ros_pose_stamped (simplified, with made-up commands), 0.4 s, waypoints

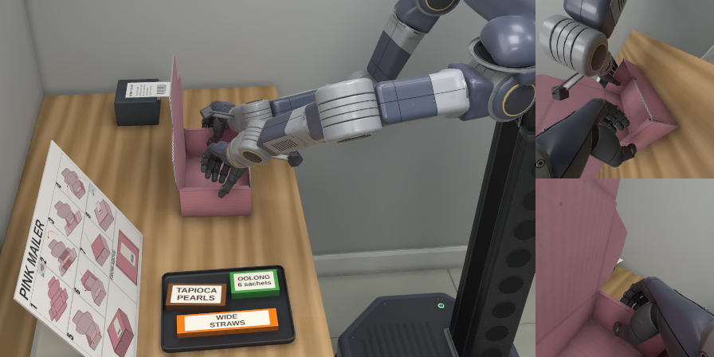R 586 -242 62, 39 -24 -89, 12 -94 31, 32, tips 15 23 124, 21 70 125, 4 70 125, -12 71 121, -27 75 109. L 565 -10 84, 38 -2 -92, -7 100 -5, 32, tips 15 -23 124, 21 -70 125, 5 -70 125, -13 -71 121, -27 -73 110. Base. Camera 589 1273 1080, -8 -79 -61, -100 9 1
right_pose: {position: {x: 0.5860, y: -0.2422, z: 0.0615}, orientation: {x: 0.968, y: 0.088, z: 0.189, w: 0.143}}
right_gripper: {position: 0.0320}
right_thumb: {thumb_x: 0.0149, thumb_y: 0.0233, thumb_z: 0.1241}
right_index: {index_x: 0.0208, index_y: 0.0704, index_z: 0.1250}
right_middle: {middle_x: 0.0043, middle_y: 0.0702, middle_z: 0.1253}
right_ring: {ring_x: -0.0122, ring_y: 0.0711, ring_z: 0.1214}
right_little: {little_x: -0.0268, little_y: 0.0749, little_z: 0.1091}
left_pose: {position: {x: 0.5649, y: -0.0098, z: 0.0842}, orientation: {x: -0.041, y: 0.980, z: -0.020, w: 0.193}}
left_gripper: {position: 0.0323}
left_thumb: {thumb_x: 0.0147, thumb_y: -0.0229, thumb_z: 0.1244}
left_index: {index_x: 0.0212, index_y: -0.0700, index_z: 0.1253}
left_middle: {middle_x: 0.0046, middle_y: -0.0704, middle_z: 0.1254}
left_ring: {ring_x: -0.0128, ring_y: -0.0711, ring_z: 0.1215}
left_little: {little_x: -0.0270, little_y: -0.0734, little_z: 0.1096}
base: {forward: 0.0000, left: 0.0000, turn_left: 0.000}

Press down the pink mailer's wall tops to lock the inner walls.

right_pose: {position: {x: 0.5777, y: -0.2464, z: 0.1058}, orientation: {x: 0.974, y: 0.175, z: 0.134, w: 0.045}}
right_gripper: {position: 0.0326}
right_thumb: {thumb_x: 0.0150, thumb_y: 0.0229, thumb_z: 0.1241}
right_index: {index_x: 0.0208, index_y: 0.0707, index_z: 0.1250}
right_middle: {middle_x: 0.0043, middle_y: 0.0704, middle_z: 0.1253}
right_ring: {ring_x: -0.0122, ring_y: 0.0714, ring_z: 0.1213}
right_little: {little_x: -0.0273, little_y: 0.0740, little_z: 0.1091}
left_pose: {position: {x: 0.5645, y: -0.0010, z: 0.1139}, orientation: {x: -0.123, y: 0.983, z: 0.055, w: 0.122}}
left_gripper: {position: 0.0328}
left_thumb: {thumb_x: 0.0148, thumb_y: -0.0226, thumb_z: 0.1245}
left_index: {index_x: 0.0211, index_y: -0.0700, index_z: 0.1255}
left_middle: {middle_x: 0.0046, middle_y: -0.0706, middle_z: 0.1254}
left_ring: {ring_x: -0.0127, ring_y: -0.0713, ring_z: 0.1215}
left_little: {little_x: -0.0271, little_y: -0.0737, little_z: 0.1096}
